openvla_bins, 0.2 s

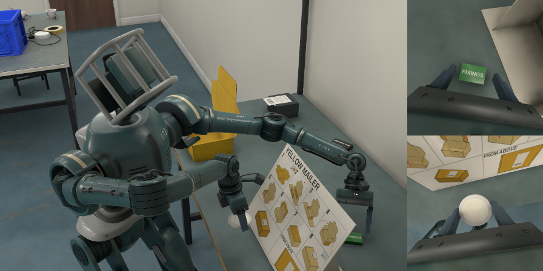R 109 250 1441, 24 81 54, 27 48 -83, 69. L 471 293 1527, -10 99 -10, -97 -8 22, 84. Base. Camera 1090, -4 -86 -51

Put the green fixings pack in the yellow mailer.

128 128 128 128 128 128 153 129 139 134 128 128 128 188 128 128 128
